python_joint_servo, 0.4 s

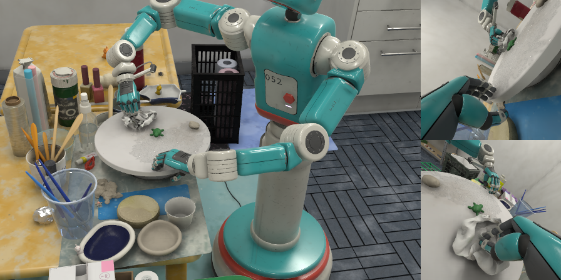R joints 72 95 -75 103 135 -45 -47, 329 -269 89, -6 31 -95, 80 58 14, 0, tips 12 27 81, 11 36 81, 4 30 42, -7 28 37, -14 27 33. L joints 67 3 -41 55 92 -63 -73, 446 -87 76, 9 -49 -86, 3 87 -49, 29, tips 10 -11 82, 14 -51 83, 3 -50 82, -8 -52 80, -19 -52 72. Torso joints 114. Camera 1139 474 793, -68 -45 -58, -57 82 4
right.servo_j([1.255, 1.652, -1.309, 1.806, 2.349, -0.791, -0.823])
right.gripper.move(0.000)
right.move_thumb(0.012, 0.027, 0.081)
right.move_index(0.011, 0.036, 0.081)
right.move_middle(0.004, 0.030, 0.042)
right.move_ring(-0.007, 0.028, 0.037)
right.move_little(-0.014, 0.027, 0.033)
left.servo_j([1.172, 0.051, -0.715, 0.963, 1.613, -1.092, -1.270])
left.gripper.move(0.029)
left.move_thumb(0.010, -0.011, 0.082)
left.move_index(0.014, -0.051, 0.083)
left.move_middle(0.003, -0.050, 0.082)
left.move_ring(-0.008, -0.052, 0.080)
left.move_little(-0.019, -0.052, 0.072)
torso.move(0.114)

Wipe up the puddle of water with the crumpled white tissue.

right.servo_j([1.298, 1.415, -1.240, 1.633, 2.164, -0.809, -0.609])
right.move_thumb(0.013, 0.045, 0.072)
right.move_index(0.014, 0.020, 0.073)
left.servo_j([1.171, 0.052, -0.717, 0.962, 1.610, -1.091, -1.270])
left.gripper.move(0.028)
left.move_thumb(0.010, -0.011, 0.081)
left.move_index(0.013, -0.049, 0.083)
left.move_middle(0.002, -0.050, 0.082)
left.move_ring(-0.008, -0.051, 0.080)
